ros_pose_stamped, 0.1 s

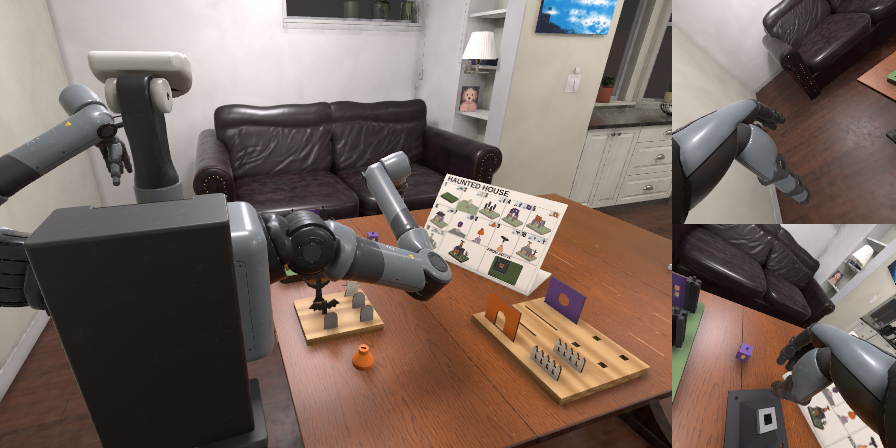R 497 -609 209, 10 -5 -99, 85 -52 11, 26, tips 17 26 123, 25 68 125, 6 68 125, -13 41 66. L 583 167 371, 0 0 -100, -100 0 0, 96, tips 17 13 122, 29 -106 123, 6 -107 125, -18 -107 121. Base. Camera -521 -87 673, 86 -29 -42, -31 -95 1
right_pose: {position: {x: 0.4967, y: -0.6094, z: 0.2088}, orientation: {x: 0.871, y: 0.488, z: 0.031, w: 0.046}}
right_gripper: {position: 0.0259}
right_thumb: {thumb_x: 0.0166, thumb_y: 0.0255, thumb_z: 0.1234}
right_index: {index_x: 0.0254, index_y: 0.0678, index_z: 0.1251}
right_middle: {middle_x: 0.0056, middle_y: 0.0680, middle_z: 0.1246}
right_ring: {ring_x: -0.0131, ring_y: 0.0405, ring_z: 0.0665}
left_pose: {position: {x: 0.5826, y: 0.1675, z: 0.3714}, orientation: {x: 0.707, y: -0.707, z: 0.000, w: 0.001}}
left_gripper: {position: 0.0960}
left_thumb: {thumb_x: 0.0169, thumb_y: 0.0127, thumb_z: 0.1220}
left_index: {index_x: 0.0291, index_y: -0.1060, index_z: 0.1235}
left_middle: {middle_x: 0.0056, middle_y: -0.1069, middle_z: 0.1246}
left_ring: {ring_x: -0.0180, ring_y: -0.1070, ring_z: 0.1210}
base: {forward: 0.0000, left: 0.0000, turn_left: 0.000}

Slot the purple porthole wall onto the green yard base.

right_pose: {position: {x: 0.4552, y: -0.6439, z: 0.2084}, orientation: {x: 0.889, y: 0.454, z: 0.024, w: 0.045}}
right_thumb: {thumb_x: 0.0167, thumb_y: 0.0254, thumb_z: 0.1235}
right_index: {index_x: 0.0255, index_y: 0.0679, index_z: 0.1251}
right_middle: {middle_x: 0.0056, middle_y: 0.0674, middle_z: 0.1245}
right_ring: {ring_x: -0.0133, ring_y: 0.0406, ring_z: 0.0660}
left_pose: {position: {x: 0.5825, y: 0.1675, z: 0.3715}, orientation: {x: 0.707, y: -0.707, z: 0.000, w: 0.001}}
base: {forward: 0.0001, left: 0.0000, turn_left: 0.000}
